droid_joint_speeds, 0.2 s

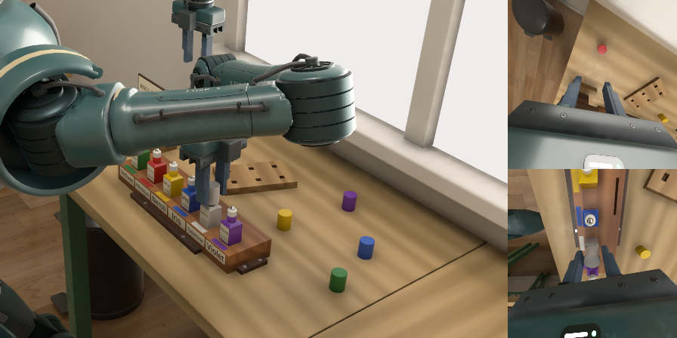R joints 107 44 -113 128 -86 74 -21, 345 -148 98, 0 1 -100, 98 20 0, 33. L joints 105 34 -106 71 -76 87 -131, 567 229 167, 0 0 -100, 23 -97 0, 40. Torso joints 368. Base. Camera -242 -943 699, 57 67 -49, 79 -61 7

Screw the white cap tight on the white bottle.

[-0.03, 0.01, 0.03, 0.02, -0.04, 0.02, -2.01, 0.70, 0.00, 0.00, 0.00, 0.00, 0.00, 0.00, 0.00, 0.63, 0.000, 0.000, 0.000, 0.00]
